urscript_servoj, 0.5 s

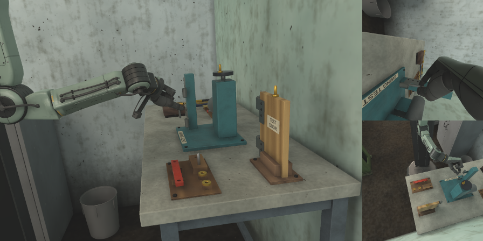R joints -14 -6 108 58 -70 -130, 489 288 121, 69 47 -56, -52 85 6, 0, tips 20 45 148, 22 67 150, 8 53 81, -13 49 72. Torso joints 764. Camera 627 -657 339, -13 95 -27, 99 11 -8
servoj([-0.2460, -0.1044, 1.8928, 1.0179, -1.2214, -2.2747])
rq_move(255)
set_thumb([0.020, 0.045, 0.148])
set_index([0.022, 0.067, 0.150])
set_middle([0.008, 0.053, 0.081])
set_ring([-0.013, 0.049, 0.072])
set_torso([0.764])

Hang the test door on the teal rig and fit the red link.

servoj([-0.2862, -0.0284, 1.8023, 1.0182, -1.2028, -2.2813])
set_thumb([0.020, 0.050, 0.147])
set_index([0.022, 0.063, 0.149])
set_middle([0.008, 0.052, 0.081])
